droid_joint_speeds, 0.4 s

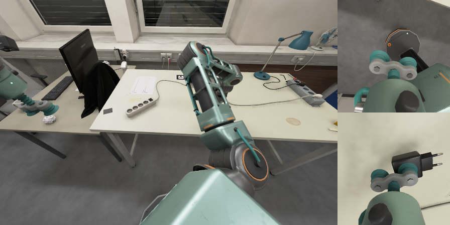R joints 114 21 -75 105 -62 -15 63, 301 -633 74, 2 0 -100, 99 -17 2, 0. L joints 153 10 61 89 65 -64 126, 458 49 423, 0 -14 -99, -71 -69 10, 40. Torso joints 675. Camera 109 -52 626, 50 -45 -74, -67 -74 0

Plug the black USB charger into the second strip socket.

[0.01, -0.02, -0.01, 0.01, 0.00, -0.03, 0.01, 1.00, 0.00, 0.01, 0.00, 0.01, 0.00, 0.00, 0.00, 0.00, 0.000]
